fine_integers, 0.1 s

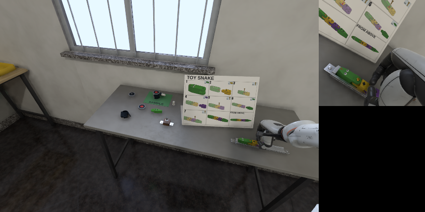R 675 -119 28, 9 0 -100, 99 9 9, 0, tips 24 54 155, 26 77 157, 9 63 94, -15 59 84, -31 58 76. Base. Camera 22 187 678, 73 28 -63, 36 -93 0
67519,-11928,2840,20656,22701,892,0,2423,5360,15451,2628,7699,15680,922,6304,9381,-1451,5913,8378,-3055,5757,7588,0,0,0

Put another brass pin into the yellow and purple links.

67539,-11960,2861,20650,22689,885,0,2422,5060,15451,2528,7999,15680,922,6304,9481,-1451,5913,8478,-3055,5757,7688,6,-7,-1
